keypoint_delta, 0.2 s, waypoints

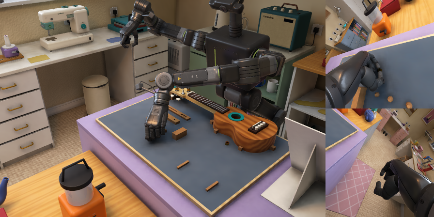R -177 508 1490, 0 100 0, -76 0 -65, 10, tips 18 29 107, 18 65 107, 6 44 74, -10 40 66, -22 39 59. L -44 672 912, 0 100 0, 34 0 94, 2, tips 18 -34 106, 18 -58 108, 7 -43 69, -10 -40 61, -21 -39 55. Base. Camera 686, 0 51 86, 100 1 0

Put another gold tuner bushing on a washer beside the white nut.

R500500500504500503497500497t500500499i500500500m500500500r500500500l500500499 L506483510497501495500501503t500495498i500506497m500500497r500500498l500500498 B500500500
